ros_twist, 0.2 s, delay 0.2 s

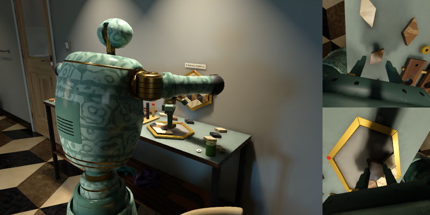R 434 -84 821, 0 0 -100, -87 -50 0, 37. L 411 398 816, 0 0 -100, 100 -6 0, 56. Base. Camera -585 -864 1305, 74 61 -29, 64 -77 0

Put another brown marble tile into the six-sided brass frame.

right_twist: {linear: {x: 0.000, y: 0.000, z: 0.000}, angular: {x: 0.00, y: 0.00, z: 0.00}}
right_gripper: {position: 0.029}
left_twist: {linear: {x: 0.002, y: 0.002, z: -0.001}, angular: {x: 0.00, y: 0.01, z: 0.01}}
left_gripper: {position: 0.056}
cmd_vel: {linear: {x: 0.000, y: 0.000}, angular: {z: 0.00}}
